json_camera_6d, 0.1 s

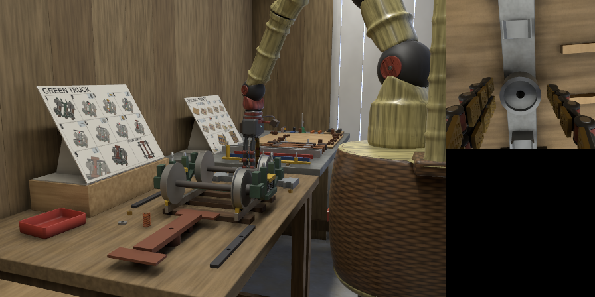R 108 70 1511, 1 99 15, 40 -14 90, 68. Base. Camera 364, -1 -99 -16
{"arm": {"position": [0.108, 0.070, 1.511], "rotation": [-0.915, -0.053, 0.399, 0.403, -0.145, 0.904], "gripper": 0.068}, "base": [0.000, 0.000, 0.000]}

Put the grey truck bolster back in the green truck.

{"arm": {"position": [0.108, 0.074, 1.511], "rotation": [-0.915, -0.057, 0.399, 0.403, -0.147, 0.903], "gripper": 0.068}, "base": [0.000, 0.000, 0.000]}
